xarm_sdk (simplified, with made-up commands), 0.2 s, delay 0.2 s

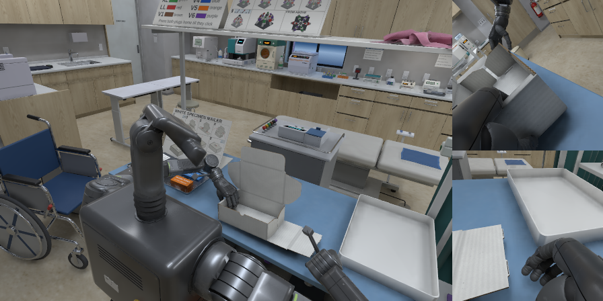R 427 -299 51, 29 44 -85, 84 -54 0, 40, tips 15 19 124, 21 74 125, 4 74 125, -13 75 122, -27 77 109. L 508 120 23, -7 -24 -97, 24 94 -25, 3, tips 16 -44 122, 21 -63 125, 4 -60 124, -13 -58 121, -27 -61 109. Base. Camera -287 -373 788, 75 48 -45, 56 -83 4
right.set_servo_cartesian([427.1, -298.7, 50.8, 179.7, -32.0, 57.3])
right.set_gripper_position(353)
right.move_thumb(15.3, 19.4, 124.2)
right.move_index(21.0, 74.0, 125.1)
right.move_middle(3.9, 74.5, 124.9)
right.move_ring(-12.7, 75.1, 121.7)
right.move_little(-27.5, 76.8, 109.2)
left.set_servo_cartesian([507.7, 120.3, 23.4, -165.6, -0.4, 165.5])
left.set_gripper_position(25)
left.move_thumb(15.9, -44.1, 122.4)
left.move_index(20.9, -63.5, 124.7)
left.move_middle(3.8, -60.4, 124.5)
left.move_ring(-12.9, -57.5, 121.0)
left.move_little(-27.2, -60.8, 109.3)
base.move(0.0, 0.0, 0.0)

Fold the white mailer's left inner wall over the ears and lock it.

right.set_servo_cartesian([425.7, -271.2, 33.0, 179.8, -32.0, 56.7])
right.set_gripper_position(356)
right.move_thumb(15.4, 19.1, 124.2)
right.move_index(21.0, 73.2, 125.1)
right.move_middle(3.9, 74.3, 125.3)
right.move_ring(-12.7, 75.0, 121.6)
right.move_little(-27.7, 77.4, 109.7)
left.set_servo_cartesian([507.9, 120.3, 23.5, -165.4, -0.3, 165.5])
left.set_gripper_position(0)
left.move_thumb(15.9, -72.1, 107.4)
left.move_index(20.6, -43.8, 116.9)
left.move_middle(4.4, -50.5, 120.2)
left.move_ring(-12.3, -53.0, 119.2)
left.move_little(-27.1, -60.8, 109.3)
base.move(0.1, -0.1, 0.0)
